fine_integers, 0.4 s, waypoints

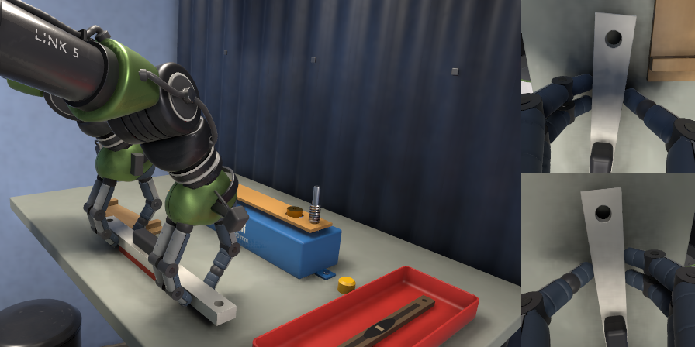R 367 -146 27, -5 0 -100, -100 1 5, 26, tips 0 -21 145, 12 22 146, -12 22 146. L 367 56 27, -5 0 -100, 100 -1 -5, 26, tips 0 22 145, 12 -21 146, -12 -21 147. Base. Camera 83 -554 313, 66 71 -26, 74 -67 7
36717,-14573,2744,21930,-22043,-549,2593,0,-2113,14493,1152,2191,14626,-1151,2189,14643,36745,5586,2674,-22070,-21827,562,2565,0,2169,14522,1151,-2132,14650,-1152,-2080,14694,0,0,0

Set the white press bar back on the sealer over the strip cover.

37242,-14441,4893,21931,-22036,-550,830,0,-608,13918,1151,991,14226,-1152,889,14243,37313,5696,4848,-22072,-21825,566,815,0,665,13990,1151,-985,14305,-1152,-824,14286,13,9,1
